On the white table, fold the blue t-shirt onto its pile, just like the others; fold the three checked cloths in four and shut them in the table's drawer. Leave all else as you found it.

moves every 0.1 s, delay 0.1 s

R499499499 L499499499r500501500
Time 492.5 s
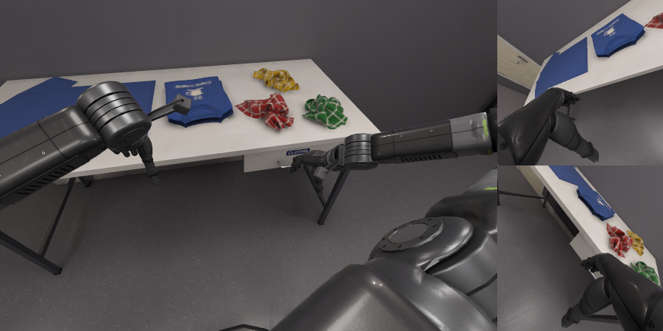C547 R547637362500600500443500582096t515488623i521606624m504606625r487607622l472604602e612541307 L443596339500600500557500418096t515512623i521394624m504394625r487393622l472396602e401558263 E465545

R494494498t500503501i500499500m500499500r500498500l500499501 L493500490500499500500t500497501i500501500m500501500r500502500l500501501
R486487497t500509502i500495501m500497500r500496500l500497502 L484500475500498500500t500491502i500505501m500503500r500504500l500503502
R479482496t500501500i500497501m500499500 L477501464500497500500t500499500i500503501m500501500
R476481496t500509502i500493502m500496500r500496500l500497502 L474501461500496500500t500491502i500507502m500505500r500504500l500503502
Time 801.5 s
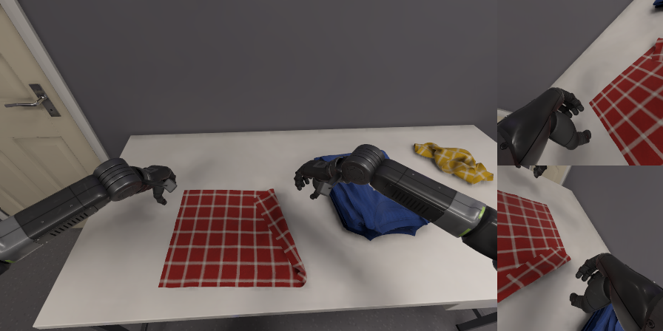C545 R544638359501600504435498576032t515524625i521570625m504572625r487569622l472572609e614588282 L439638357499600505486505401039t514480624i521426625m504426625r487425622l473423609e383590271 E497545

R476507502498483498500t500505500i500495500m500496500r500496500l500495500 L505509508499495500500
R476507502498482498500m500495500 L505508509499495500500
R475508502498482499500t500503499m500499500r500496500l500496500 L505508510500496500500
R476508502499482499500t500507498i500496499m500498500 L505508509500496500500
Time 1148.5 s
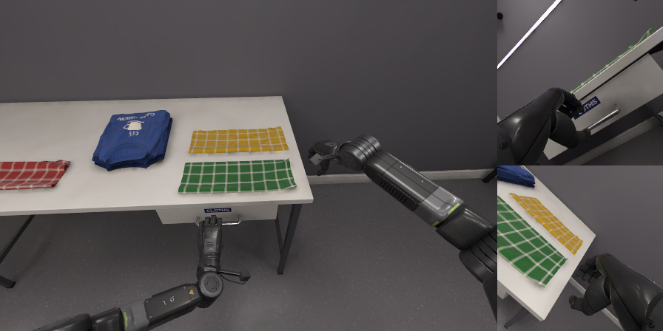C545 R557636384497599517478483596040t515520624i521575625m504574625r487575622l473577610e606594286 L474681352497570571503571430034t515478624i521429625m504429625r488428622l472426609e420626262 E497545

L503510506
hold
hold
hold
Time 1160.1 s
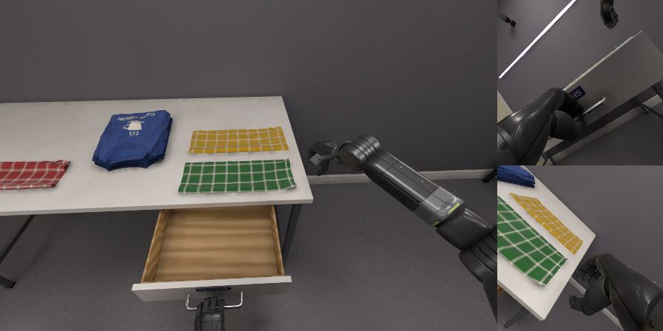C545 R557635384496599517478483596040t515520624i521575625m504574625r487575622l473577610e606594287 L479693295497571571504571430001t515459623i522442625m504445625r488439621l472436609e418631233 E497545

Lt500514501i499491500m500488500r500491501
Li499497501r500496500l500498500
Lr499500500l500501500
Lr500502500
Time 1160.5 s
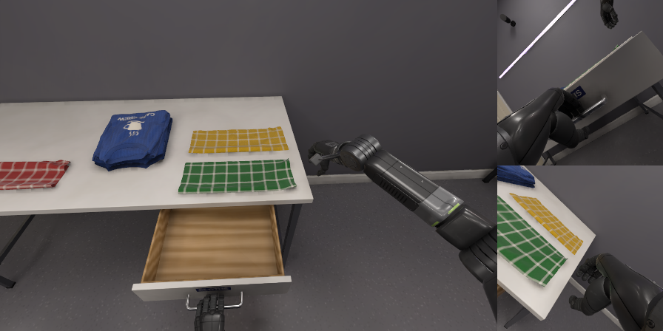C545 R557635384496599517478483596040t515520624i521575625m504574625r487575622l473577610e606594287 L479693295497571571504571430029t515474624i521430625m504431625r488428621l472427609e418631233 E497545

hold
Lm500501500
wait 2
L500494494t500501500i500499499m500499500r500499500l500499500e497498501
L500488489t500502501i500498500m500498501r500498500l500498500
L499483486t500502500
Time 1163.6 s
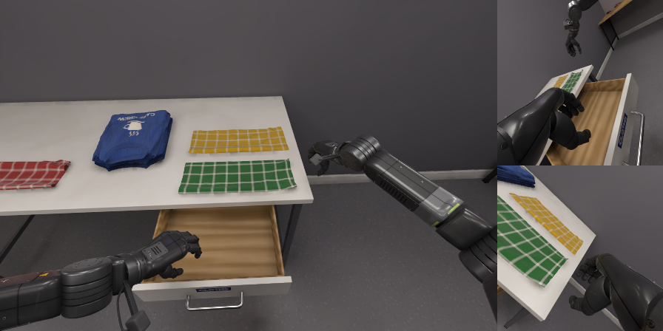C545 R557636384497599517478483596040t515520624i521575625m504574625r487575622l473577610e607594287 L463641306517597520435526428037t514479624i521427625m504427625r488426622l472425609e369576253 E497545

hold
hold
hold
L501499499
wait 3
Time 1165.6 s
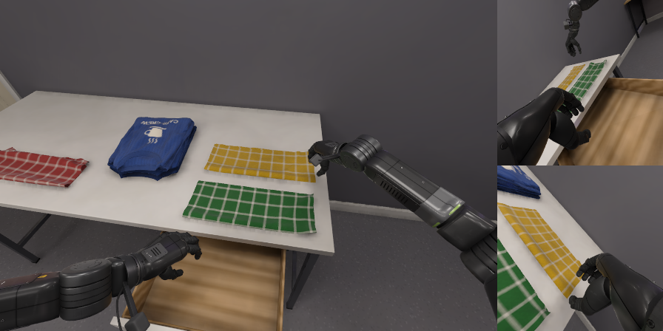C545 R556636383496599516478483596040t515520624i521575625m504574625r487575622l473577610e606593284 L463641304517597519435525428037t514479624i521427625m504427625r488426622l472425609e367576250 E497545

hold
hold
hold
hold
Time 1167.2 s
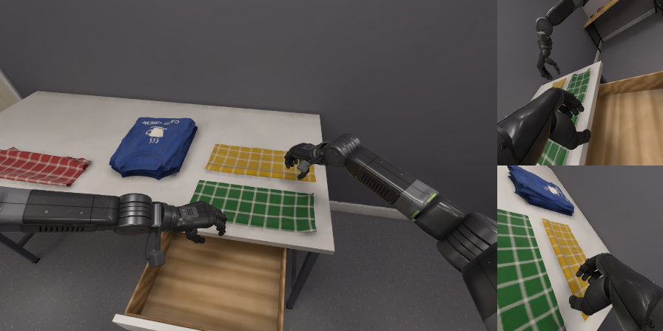C545 R538639382494599511449487585039t515520624i521574625m504574625r487574622l473576610e600594292 L475643326517598508410519461037t514479624i521427625m504427625r488426622l472425609e387555289 E497545

R485501497499492500500 L509499519500510502500e547468528
R484503497499492500500 L510502515498511502500e535489519
R481504497499490499500 L512503516498511503500e531498516
R478505497499487499500 L514505517499511503500e533503516
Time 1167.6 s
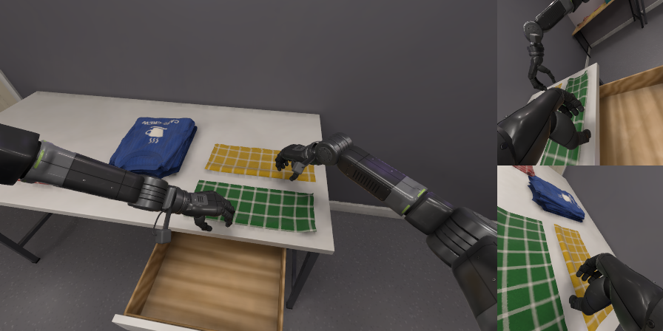C545 R531640381493599509439489578038t515520624i521574625m504574625r487574622l473576610e596594295 L479644334515599505405516475037t514479624i521427625m504427625r488426622l472425609e406541301 E497545

R477507497499484499500 L517506517500510503500e533506515
R479509498499483498500 L518506515500509503500e532507513
R479509498499483498500 L519505514500509503500e528508510
R479509497499483498500 L519505513500509503500e528510509
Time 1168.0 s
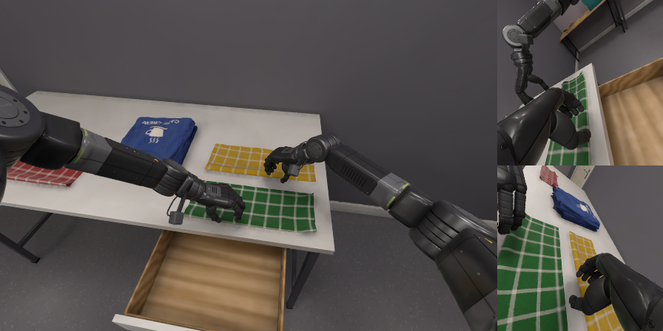C545 R523644380494600506423491564038t515520624i521574625m504573625r487574622l473576610e589594299 L486646341511599502401512489037t514479624i521427625m504427625r488426622l472425609e419543307 E497545

R479509497499483498500 L518505513500508503500e528511508
R479509497499483499500 L518506513500508503500e529513507
R479509498500483499500 L517507513500508502500e527517506
R479510498500483498500 L518507512501508502500
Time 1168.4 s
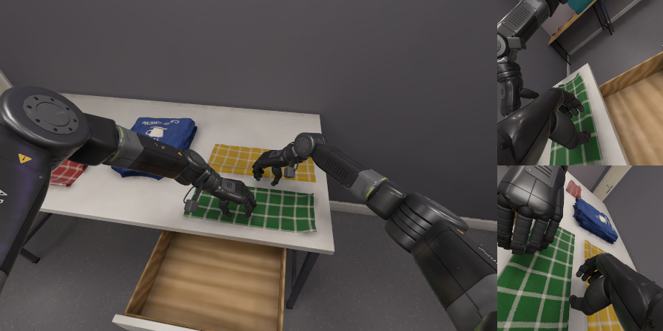C545 R514648379495600503410494544038t515520624i521574625m504573625r487574622l473576610e579594303 L493649347507600500400507501037t514479624i521427625m504427625r488426622l472425609e430547310 E497545

R482510498499486498500 L515507509501507502500
R484511498499489499500 L513509507500506502500e515523501
R490513498500494499500 L508512504500503502500e505526500
R492513498500497499500 L506514501e502524499
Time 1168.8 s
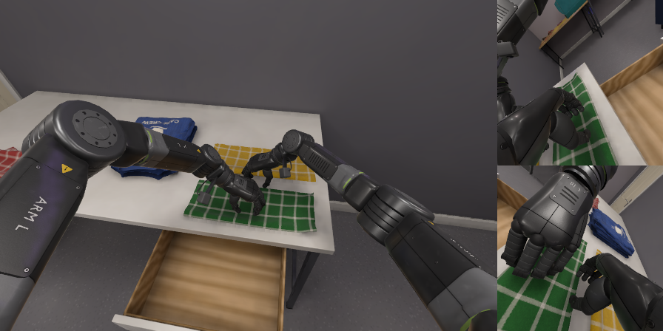C545 R507653379496600501403496525038t515520624i521574625m504573625r487574622l473576610e566592307 L499653351504600499401504512037t514479624i521427625m504427625r488426622l472425609e439554312 E497545

R497510499 L503510499e501515499
R498502499 L501502499501500500500
hold
hold
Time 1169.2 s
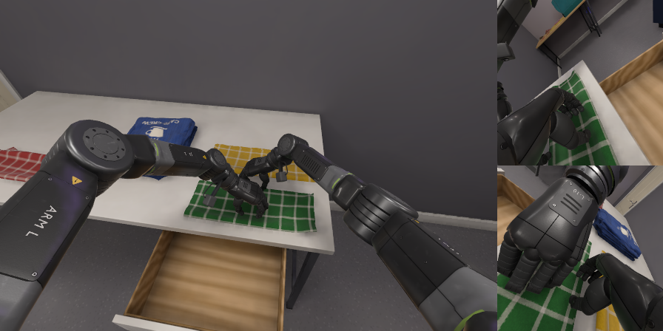C545 R505657379497600500403497522038t515520624i521574625m504573625r487574622l473576610e561593307 L501657352503600499401503512037t514479624i521427625m504427625r488426622l472425609e440560311 E497545

L500499499
R500502498 L500501499
R500507498 L500507499
R499510498 L499510499e501514499
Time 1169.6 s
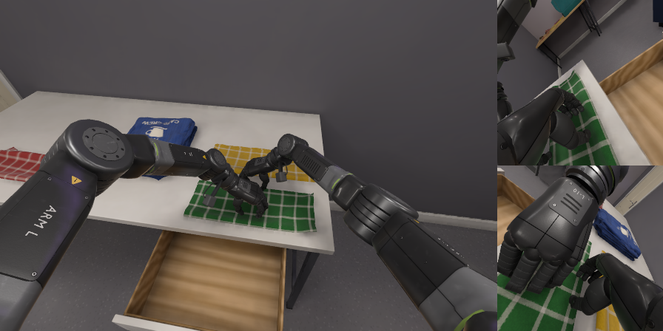C545 R505657379497600501403497522038t515520624i521574625m504573625r487574622l473576610e561593307 L501657352503600500401503512037t514479624i521427625m504427625r488426622l472425609e440560311 E497545

R498510498 L499510500e499516498
R499508498 L499508500e499514498
R500506499 L499507499e500511498
R500503499 L500505498e501509499
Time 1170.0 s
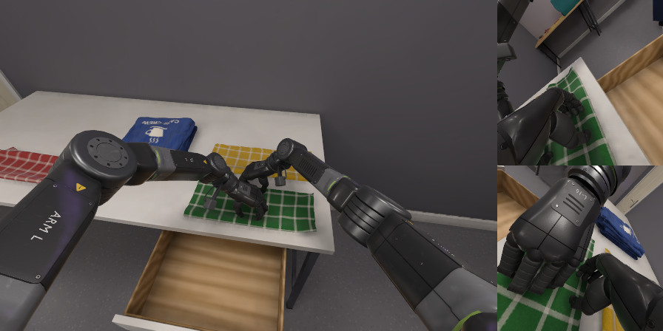C545 R505662379497600500403497522038t515520624i521574625m504573625r487574622l473576610e558594307 L501661352503600500401503512037t514479624i521427625m504427625r488426622l472425609e440565311 E497545

Le500506499
R500501498 Lt501501500
hold
hold
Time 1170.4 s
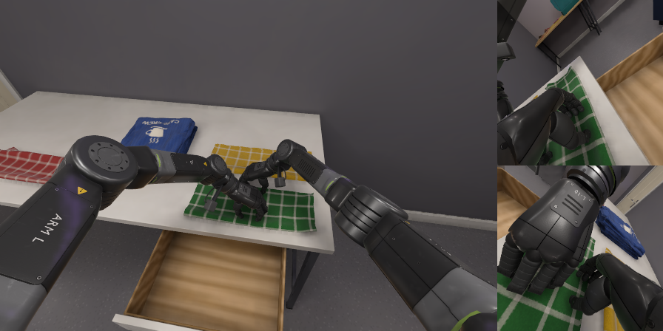C545 R505662379497600501403497522039t515520624i521574625m504573625r487574622l473576610e557593308 L501663353503600500401503512037t514479624i521427625m504427625r488426622l472425609e439567311 E497545

Rt500502500i500498500m500498500r500498500l500499500 Lt500499500i500502500m500502500r500502500l500501500
Rt500504500m500499500r500494500l500494500 Lt500495500i500503500m500501500r500506500l500506500
Rt501510498i500496499m500498499 Lt501489498i500506499m500503499e498505499
R500501499500500499500t501516497i500493499m500496499r500496500 L500501499500500500500t501484497i500508499m500504499r500504500l500505500
Rt501515497i500493499m500495499r500498500l500498500 Lt501486497i500507499m500505499r500503500l500503500e498506499
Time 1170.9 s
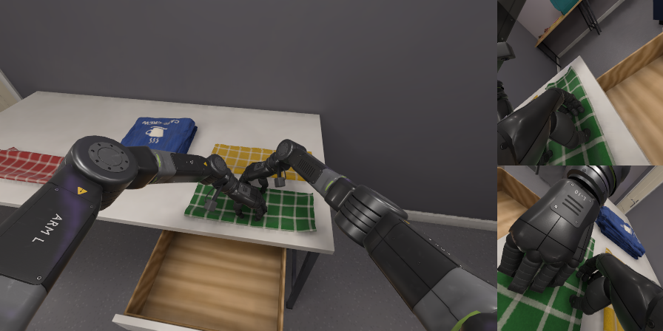C545 R505662379497600501403497522033t515523624i521571625m504572625r487569622l473571610e557593308 L501663353502600500401502512031t515475624i521430625m504428625r488431622l472429609e439567311 E497545

Rr500498500l500498500 Lt501491498i500505499m500504500r500503500l500503500
Rt501506499i500495500m500496500r500496500l500496500 L500499498t501494499i500505499m500504500r500504500l500504500e497505499
Rt500505499i500496499m500496500r500496500l500496500 L500499498500500501500m500504500r500504500l500504500e497504498
Ri499495499m500496500r500496500l500496500 Lt500497499i500504499r500504500l500503500
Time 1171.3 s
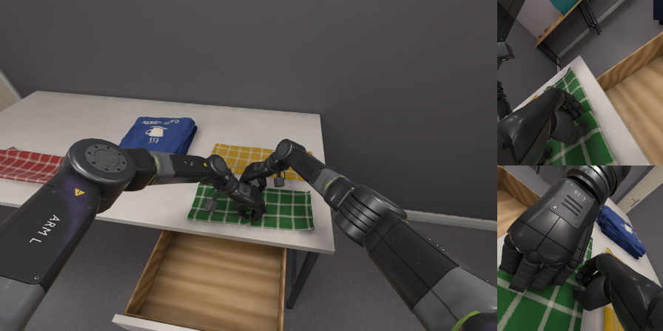C545 R505663379498600501403498522014t516537621i521564624m504567624r487566622l472568610e557593307 L501663352502600500401502512010t516461621i521438624m504434624r488435622l472433609e438569310 E497545

Rt500504499i499496499m500496500r500497500l500497500 Lt500497500i500503500m500503500r500503500l500503500
Rt500504499i500497500r500497500l500497500 Lt500497500i500503500m500503500r500503500
R501499498500500499500t500504499i500497500m500496500l500497500 Ll500502500e499504499
Rt500504499r500498500 Lt500496499i500504500m500503500r500503500l500503500
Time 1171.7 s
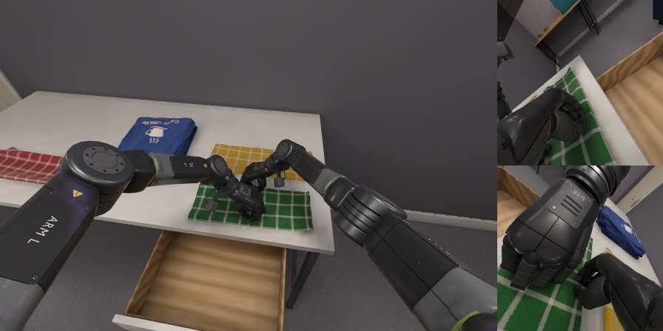C545 R505663379498600501403498522007t516540621i520560623m504564624r487561622l472564610e557593307 L501663352502600500401502512004t516458621i521441624m504438624r488440622l472438609e438569310 E497545

Rt500505499i500497499m501496499r500498500l500498500 L500499499t500495498i500504499r500503500l500503500e498506499
R500500498i500496499r500498500 L500499499500500501500i500505499m500503500l500503500e498504498
Rt501505499m500496499r500498500l500498500 Lt500494498r500502500e498505498
R500500498500500499500 Lr500502500
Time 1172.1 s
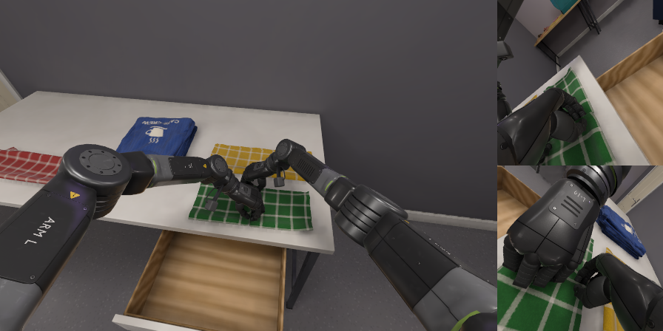C545 R505662379499600501403499522002t516543621i521559624m504561624r487559622l472561610e557593307 L501663352501600500401501512002t516458621i521443624m504441624r488442622l472441609e436571310 E497545

Ri500496499r500498500l500498500 Lt500493498i499505498m501503499r500502500l500501500
Rt501504499m500497500 L500499499l500502500e500503499
Ri500495499 Le498505498
R500499499t501505499r500498499l500499500
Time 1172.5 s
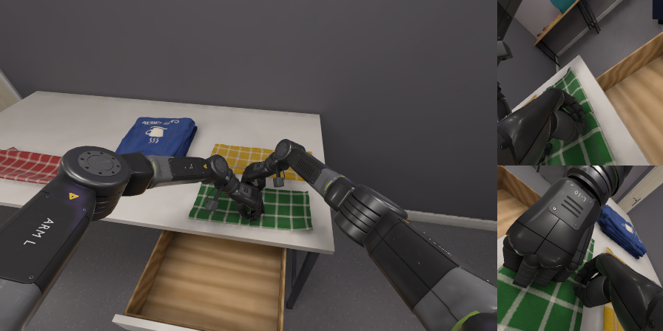C545 R505663379499600501403499522001t516543621i521558624m504559624r487557622l472559610e557593308 L501663352501600500401501512001t516458622i521443624m504442624r488444622l472443609e436572310 E497545

Rm500497499 L499499499501500501500i500506498r500502500
Rt500506498i500494498r500498500l500499500
Rm500496499l500499500
L500499499r500501499
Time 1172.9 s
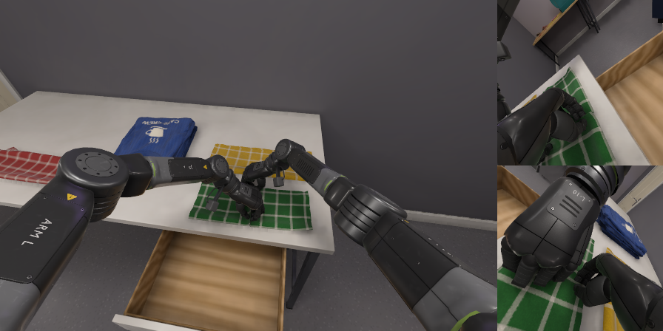C545 R505662379499600500402499522001t516543622i521558625m504559625r487556622l472558610e557593308 L501663352500600501401500512001t516458622i521443624m505442624r487445622l472444609e435572309 E497545

Rt500507498r501498499
Ri499493498l501499500
Lt500492497
Rr500498500
Ri500492498m501496499l500499500
Rt501508497
hold
Ri499492497m500496498r500498499l500499500
Rt500509497
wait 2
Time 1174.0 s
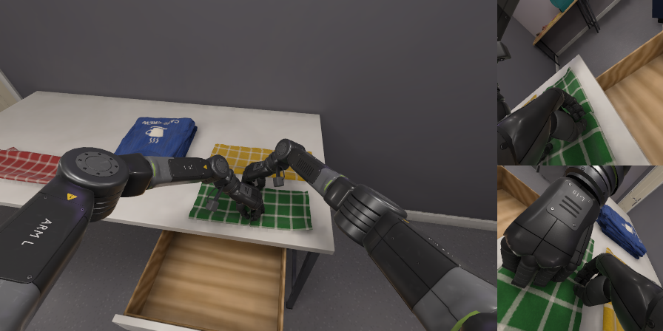C545 R505662379499600501402499522000t516543622i520558625m504557625r487554622l473555610e557593308 L501663352500600501401500512001t516458622i521443624m505442624r487445622l472444609e435572309 E497545

R501496498 L500495499
R501493498500500499500 L500492499
R500490498 L499489499
R499488498 L499489498
R500486499r500499500 L500487499
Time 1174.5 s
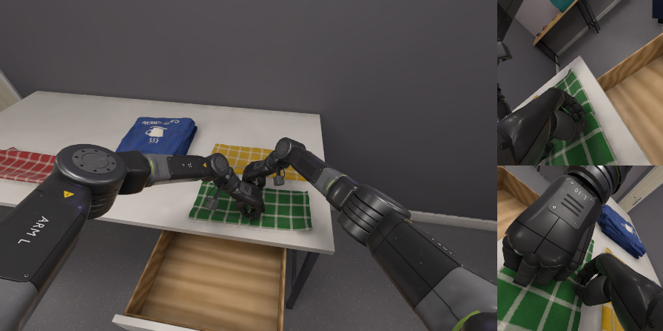C545 R505661379500600500402500522000t516543622i520558625m504557625r487553622l473555610e558593307 L501661352500600500401500512001t516458622i521442624m505442624r487445622l472444609e435570310 E497545

R500485499 L500486498
R500484499 L500484499
R500483499 L500483499e495495501
R500482499 L500483499e492497499
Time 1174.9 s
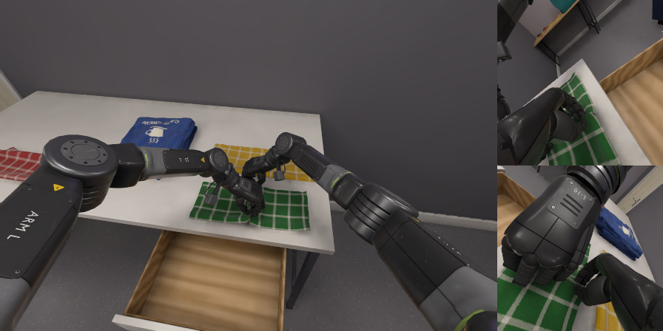C545 R505655379500600500402500522000t516543622i520558625m504557625r487553622l473555610e562592308 L501655352500600501401500512001t516458622i521442624m505442624r487445622l472444609e433566310 E497545

R500482498 L499483499e494495500
R499488498 L500488499
hold
L500499498499500500500m500503499
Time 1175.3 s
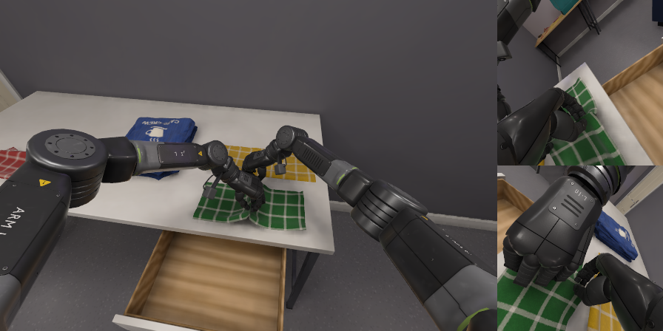C545 R505649379500600501402500522000t516543622i520558625m504557625r487553622l473555610e565590308 L501649352500600501401500512001t516458622i521442624m505442624r487445622l472444609e430563310 E497545

hold
L500499499
hold
R500493499 L500494499
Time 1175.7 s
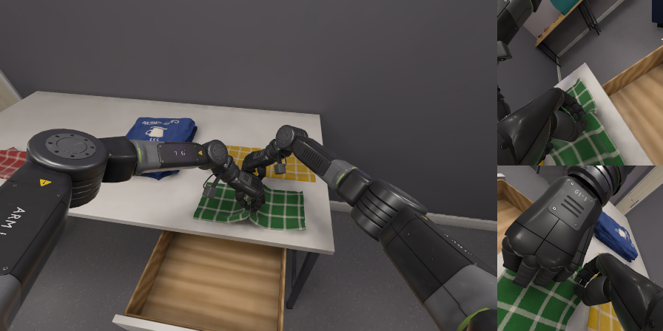C545 R505650379500600500402500522000t516543622i520558625m504557625r487553622l473555610e564590308 L501650352500600500401500512001t516458622i521442624m504442625r487445622l472444609e430563310 E497545

R500483499 L500484498
R501475499 L499475499
R500473498m500495498 L499472499
R500472498e507488505 L500473499
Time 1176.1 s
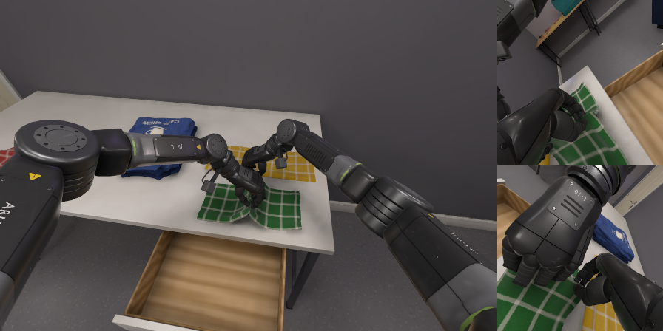C545 R505643379500600500402500522000t516543622i520558625m504557625r487553622l473555610e566589309 L501643352500600500401500512001t516458622i521442624m504442625r487445622l472444609e429559310 E497545

R500472499e507487505 L500473498r500501500
R500472499i500491497r500499500e505488505 L500472499
R500474498e503489504 L500472499
R500473499l500499500 L500473499
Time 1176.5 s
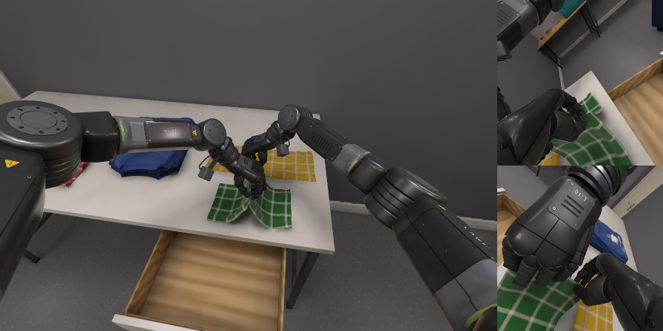C545 R505632379500600500402500522000t516542622i521558625m504557625r487553622l473555610e570584310 L501632352500600500401500512001t516458622i521442624m504442625r487445622l472444609e427552310 E497545

R500474499 L499474498
R499474498 L499475498
R500475498 L500475498
R500477498t500510496 L500477498
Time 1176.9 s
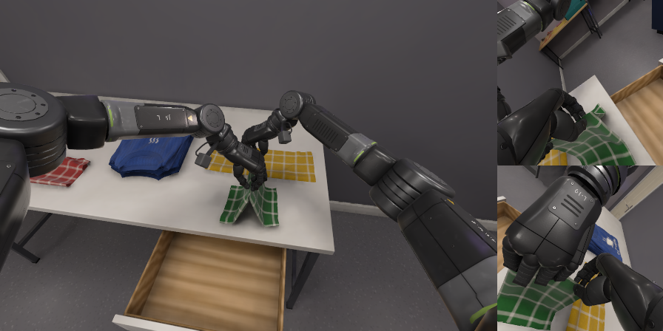C545 R505622378500600500402500522000t516542623i521558625m504557625r487553622l473554610e571580311 L501622352500600500401500512001t516458622i521442624m504442625r487445622l472444609e425545309 E497545

R500478498 L500478498
R499479497 L499480497
R499480496 L499480497
R500480496 L499480497
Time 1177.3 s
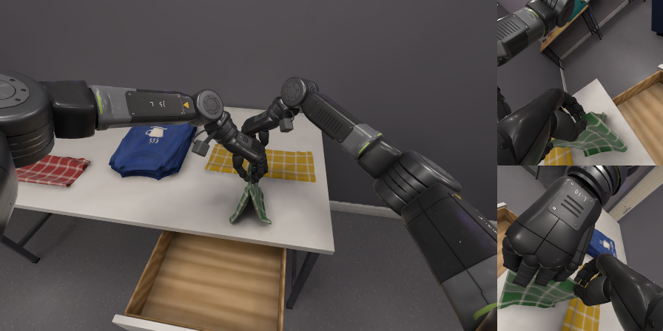C545 R505614378500600500402500522000t516542623i521558625m504557625r487553622l473554610e572577312 L501614351500600500401500512001t516458622i521442624m504442625r487445622l472444609e424540308 E497545

R500480497 L500480497
R499480497 L500480496
R499480497 L499480497
R499484497 L499485497
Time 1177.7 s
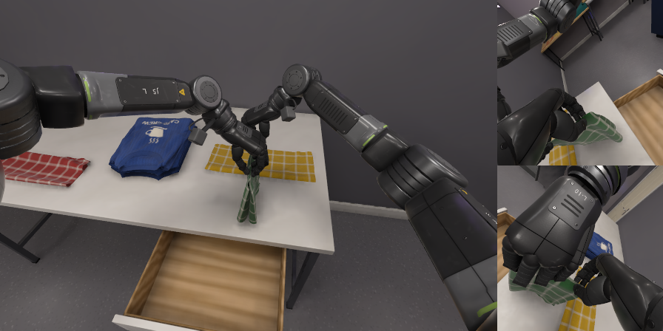C545 R505606377500600500402500522000t516542623i521558625m504557625r487553622l473554610e573573313 L501606351500600500401500512001t516458622i521442624m504442625r487445622l472444609e423535307 E497545

L499492498
hold
hold
L500499499
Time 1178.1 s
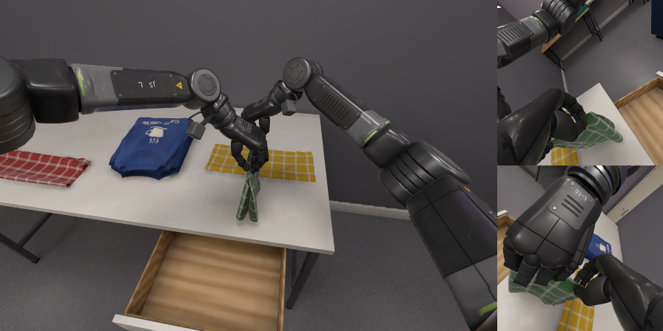C545 R505603377500600500402500522000t516542623i521558625m504557625r487553622l473554610e573572313 L501603350500600500401500512001t516458622i521442624m504442625r487445622l472444609e423533306 E497545

hold
hold
hold
hold
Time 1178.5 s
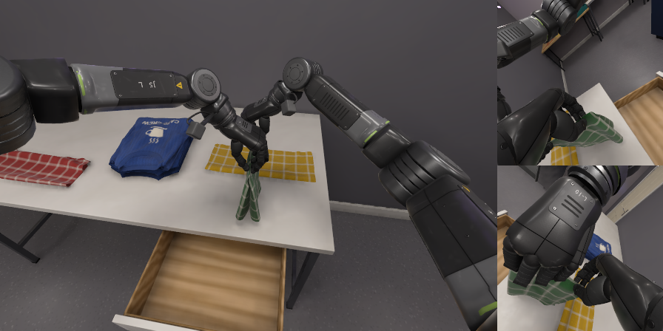C545 R505603377500600500402500522000t516542623i521558625m504557625r487553622l473554610e573572313 L501603350500600500401500512001t516458622i521442624m504442625r487445622l472444609e423533306 E497545

hold
hold
hold
hold
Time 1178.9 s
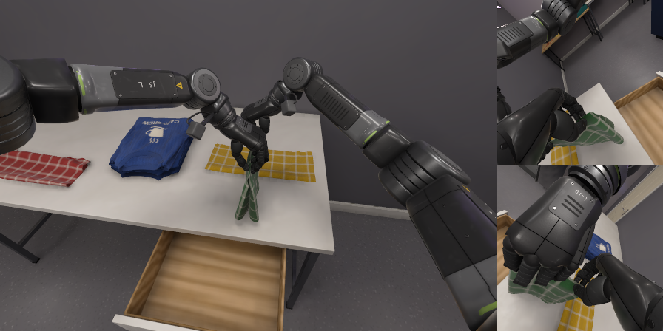C545 R505603377500600500402500522000t516542623i521558625m504557625r487553622l473554610e573572313 L501603350500600500401500512001t516458622i521442624m504442625r487445622l472444609e423533306 E497545

hold
hold
hold
hold
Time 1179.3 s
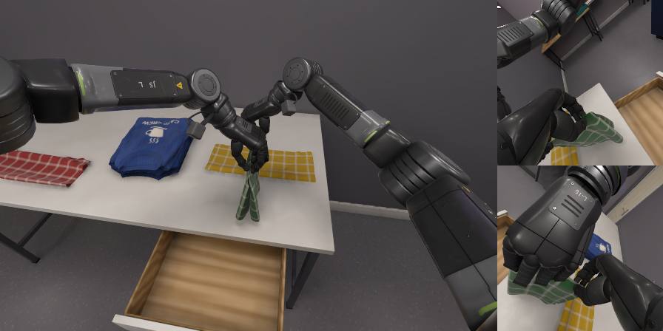C545 R505603377500600500402500522000t516542623i521558625m504557625r487553622l473554610e573572313 L501603350500600500401500512001t516458622i521442624m504442625r487445622l472444609e423533306 E497545

hold
hold
hold
hold
hold
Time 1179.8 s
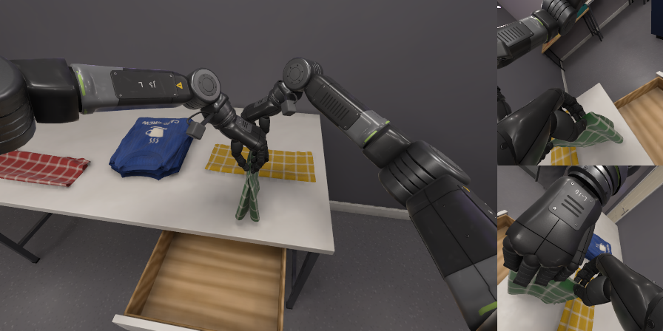C545 R505603377500600500402500522000t516542623i521558625m504557625r487553622l473554610e573572313 L501603350500600500401500512001t516458622i521442624m504442625r487445622l472444609e423533306 E497545

B497504500
B490515500
B482528500
L494497495501500499500 B474539501
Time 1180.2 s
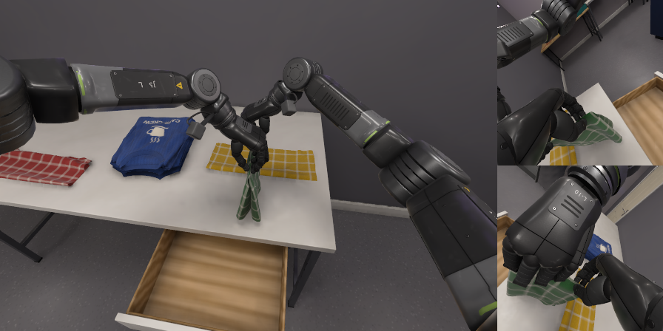C545 R504604376500600500402500522000t516542623i521558625m504557625r487553622l473554610e572572313 L500604350499600499401499512001t516458622i521442624m504442625r487445622l472444609e422533305 E497545

B469546502
B467550502
B468548501
R504500502 B473541500
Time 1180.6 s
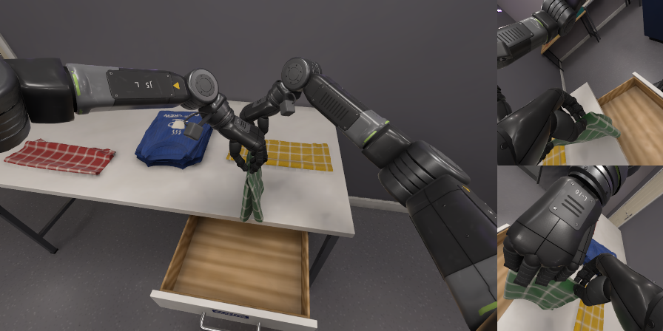C545 R504603377501600501402500522000t516542623i521558625m504557625r487553622l473554610e577572316 L500603350501600500401501512001t516458622i521442624m504442625r487445622l472444609e425532308 E497545

B479531500
B488518500
hold
hold
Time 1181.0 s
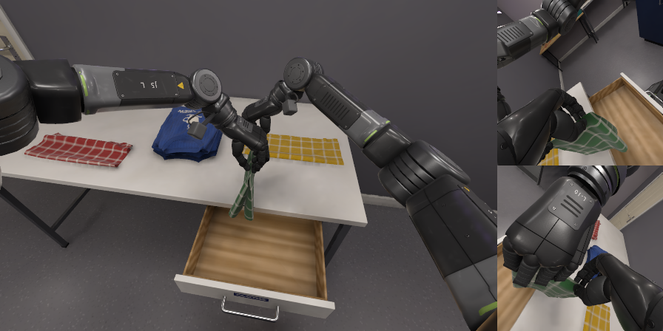C545 R506603378501600501402501522000t516542623i521558625m504557625r487553622l473554610e575572315 L502603351501600500401501512001t516458622i521442624m504442625r487445622l472444609e426533308 E497545

hold
hold
R496497496500500500500
hold
